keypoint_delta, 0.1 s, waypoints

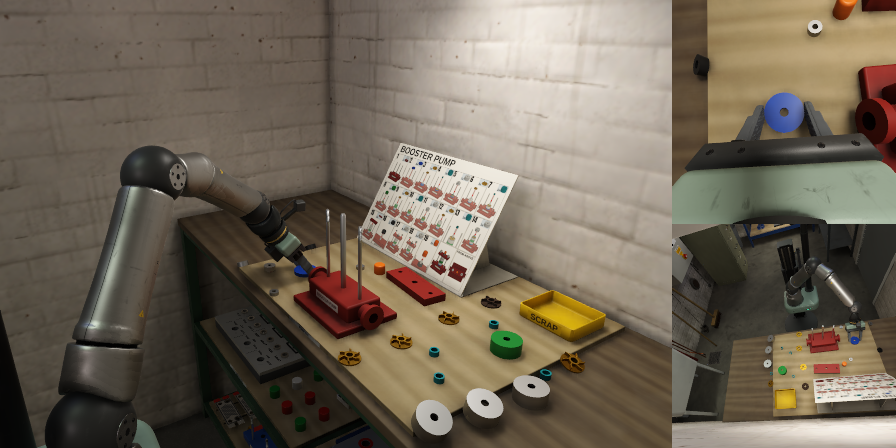R -84 569 1206, 49 82 30, 53 0 -85, 56. Base. Camera 597, 0 35 94, 100 1 0

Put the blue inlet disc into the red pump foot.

R501496500503501491493501509 B500500500
